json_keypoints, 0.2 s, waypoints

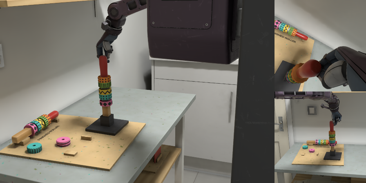R 573 -427 276, -20 3 -98, 97 -15 -21, 0, tips 15 46 96, 19 50 103, 6 41 99, -8 33 52, -17 33 47. Base. Camera -188 607 541, 50 -82 -29, -86 -51 -2
{"arm": {"points": [597.6, -431.1, 393.5, 563.5, -425.9, 278.2, 582.8, -429.0, 274.0], "thumb": [15.2, 46.5, 95.9], "index": [18.8, 50.2, 102.8], "middle": [5.7, 40.8, 98.6], "ring": [-8.4, 33.4, 51.8], "little": [-17.4, 33.2, 46.7]}, "base": [0.0, 0.0, 0.000]}

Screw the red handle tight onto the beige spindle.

{"arm": {"points": [595.2, -433.0, 394.7, 563.3, -419.6, 279.3, 581.3, -427.3, 275.2], "thumb": [15.2, 50.5, 94.9], "index": [17.8, 41.2, 100.9], "middle": [4.7, 39.8, 100.6], "ring": [-8.4, 33.4, 49.8], "little": [-16.8, 33.2, 45.2]}, "base": [0.0, -0.1, 0.000]}
